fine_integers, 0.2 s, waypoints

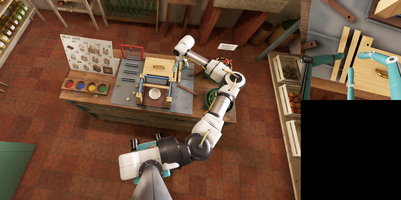R 635 -373 108, 1 0 -100, 56 83 1, 37, tips 0 -25 200, 22 13 199, -21 12 199. Base. Camera 52 -21 1077, 35 -7 -93, -21 -98 0
63519,-37309,10850,9150,29971,117,3686,0,-2482,19967,2155,1273,19943,-2125,1247,19935,0,0,0

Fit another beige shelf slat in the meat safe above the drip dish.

65086,-40506,7050,6070,30801,-1,3694,0,-2477,19970,2132,1295,19953,-2101,1214,19990,5,-18,-2
